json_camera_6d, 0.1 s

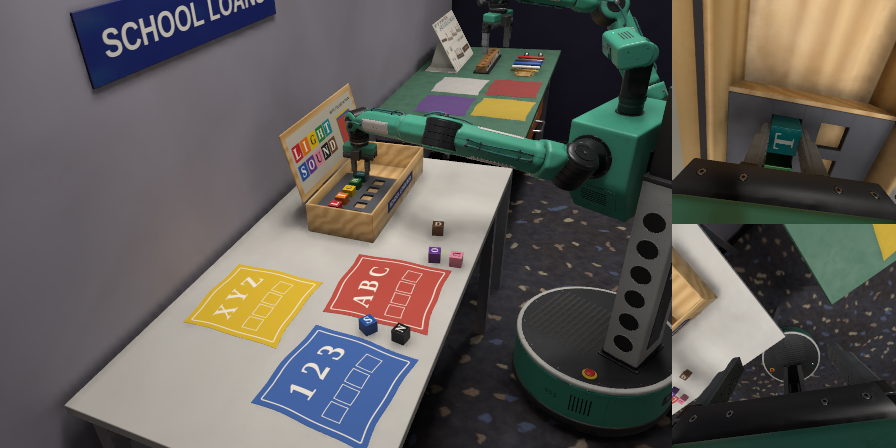R 573 -635 1997, 7 85 52, 77 -37 51, 110. L 89 -170 1963, 7 86 51, 91 16 -38, 34. Base. Camera 961, -7 -85 -52
{"right": {"position": [0.573, -0.635, 1.997], "rotation": [-0.631, -0.362, 0.686, 0.772, -0.374, 0.513], "gripper": 0.110}, "left": {"position": [0.089, -0.170, 1.963], "rotation": [0.408, -0.494, 0.768, 0.910, 0.156, -0.383], "gripper": 0.034}, "base": [0.000, 0.000, 0.000]}

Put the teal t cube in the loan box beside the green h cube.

{"right": {"position": [0.573, -0.635, 1.997], "rotation": [-0.631, -0.363, 0.686, 0.773, -0.373, 0.514], "gripper": 0.110}, "left": {"position": [0.090, -0.169, 1.964], "rotation": [0.408, -0.494, 0.768, 0.910, 0.156, -0.383], "gripper": 0.026}, "base": [0.000, 0.000, 0.000]}
